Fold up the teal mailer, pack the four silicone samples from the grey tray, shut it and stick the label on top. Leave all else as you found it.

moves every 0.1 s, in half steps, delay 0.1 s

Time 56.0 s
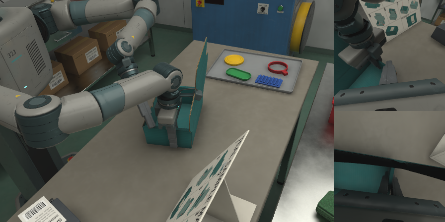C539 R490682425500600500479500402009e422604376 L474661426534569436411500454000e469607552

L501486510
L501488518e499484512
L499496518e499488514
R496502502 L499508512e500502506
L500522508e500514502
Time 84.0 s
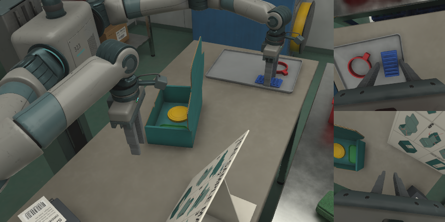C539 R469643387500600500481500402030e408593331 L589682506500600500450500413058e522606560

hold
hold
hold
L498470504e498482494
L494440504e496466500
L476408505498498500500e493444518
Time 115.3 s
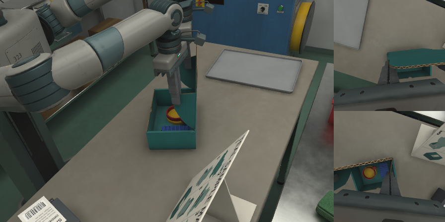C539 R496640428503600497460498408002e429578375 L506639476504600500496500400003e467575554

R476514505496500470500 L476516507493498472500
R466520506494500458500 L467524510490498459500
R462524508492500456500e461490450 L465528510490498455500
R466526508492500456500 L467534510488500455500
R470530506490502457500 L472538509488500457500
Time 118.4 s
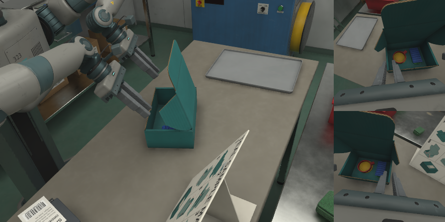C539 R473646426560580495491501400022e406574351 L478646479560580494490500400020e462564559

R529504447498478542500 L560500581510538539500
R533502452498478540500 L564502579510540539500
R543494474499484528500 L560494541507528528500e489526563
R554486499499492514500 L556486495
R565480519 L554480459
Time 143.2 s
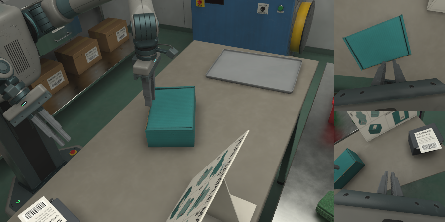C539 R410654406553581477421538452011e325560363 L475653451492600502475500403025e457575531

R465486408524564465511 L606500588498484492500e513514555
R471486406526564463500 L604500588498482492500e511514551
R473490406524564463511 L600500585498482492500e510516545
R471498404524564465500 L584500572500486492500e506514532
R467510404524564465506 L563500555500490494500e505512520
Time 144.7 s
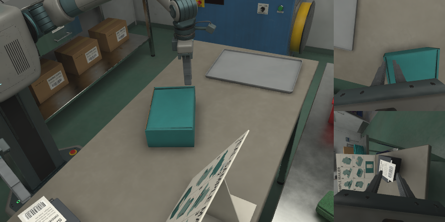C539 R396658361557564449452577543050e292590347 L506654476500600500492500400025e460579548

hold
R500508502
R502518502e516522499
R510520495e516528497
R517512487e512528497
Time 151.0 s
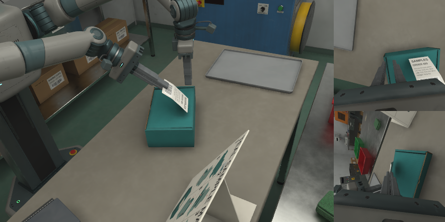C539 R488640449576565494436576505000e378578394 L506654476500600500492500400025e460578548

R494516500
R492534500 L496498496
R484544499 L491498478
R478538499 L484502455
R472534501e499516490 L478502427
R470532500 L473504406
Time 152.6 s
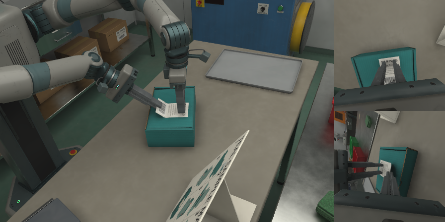C539 R480659449576565493436576505000e379589390 L498663448500600500492500400025e458585523

hold
hold
L480494503
L462480504
L448482505
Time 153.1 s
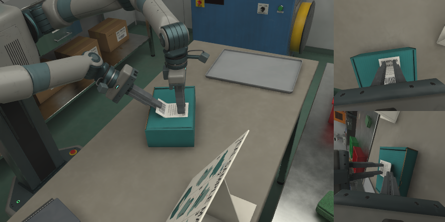C539 R480660449576565493436576505000e379590390 L497663448501600500492500400025e458585523

L448490505
L462512504e502498506
R498498500500500500514 L480522501e502508496
L492520500e501510490
hold
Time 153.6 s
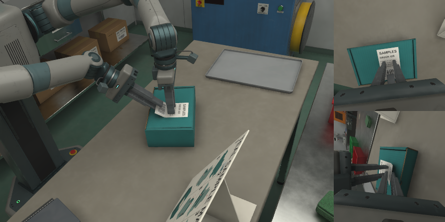C539 R480659450576565493436576505014e379589391 L489663449500600500492500400025e458581527

hold
R494496500
R482484501
R464470496 L498504502
R447456473 L494480502
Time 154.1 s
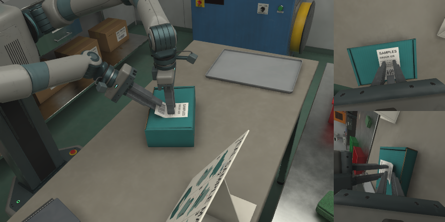C539 R479658450576565493436576505014e378589390 L489663449501600500492500400025e458581527

R441450443500500500513e441460443 L488456501
R455448412e429460434 L464452502
R475450395500500500516 L440470505
R498456386 L438506507
R514464383500500500516 L454532506
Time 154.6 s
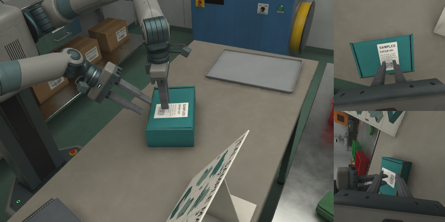C539 R470648435576564493436577505044e367581380 L483658449500600500492500400025e457577529

R522466381 L476542503
R522468387e452492463 L488540501
R514474419e469492478 L496524502
hold
hold
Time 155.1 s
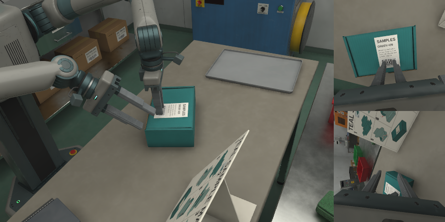C539 R474642413576564494436577505060e355579370 L479664449501600500492500400025e458579531

hold
hold
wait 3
R500500504
hold
hold
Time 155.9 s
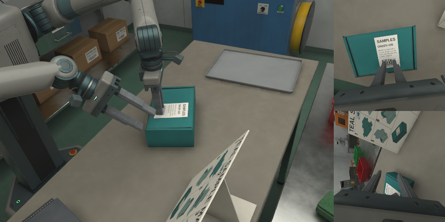C539 R474642412576564493436577505060e354579370 L479664449501600500492500400025e458579531

hold
R500498500
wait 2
L498484502
L498456506500500502509e492478498
L501426524
L503408550500500500515
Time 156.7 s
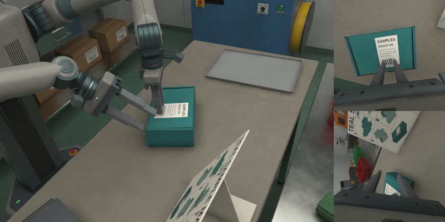C539 R475642412576564494436576505060e355579370 L480660450500600500492500400034e458578531

L508420583
L512440607500500500511
L518460621e502486606
L518468623500500500504e498490606
L513474605e495492588
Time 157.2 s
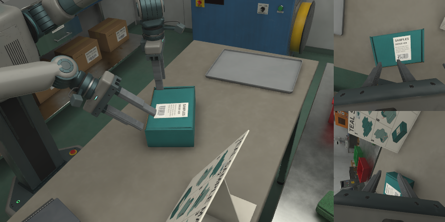C539 R475642413576564494436577505060e355579370 L482647469500600499492499400060e457570548

L508480579
L504488544
L501494520
hold
hold
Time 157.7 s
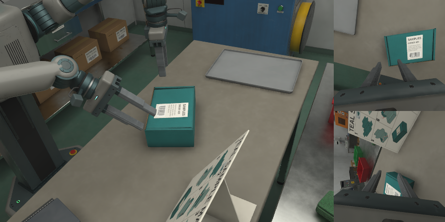C539 R475642413576564493436577505060e355579370 L484644482500600499492499400060e456569563

hold
hold
hold
hold
R496498500 L498498498
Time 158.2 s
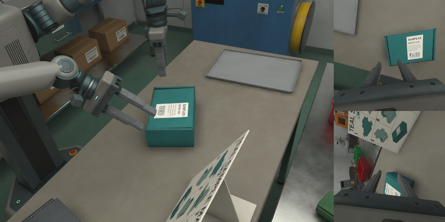C539 R475642413576564493436577505060e355579370 L484644482500600500492500400060e456569563

hold
hold
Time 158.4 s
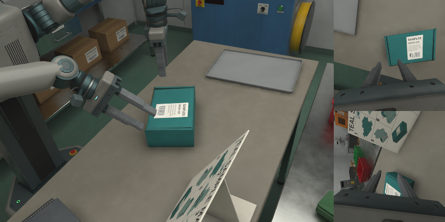C539 R475642413576564493436577505060e355579370 L484644482500600500492500400060e456569562

hold
hold
hold
hold
hold
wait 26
done
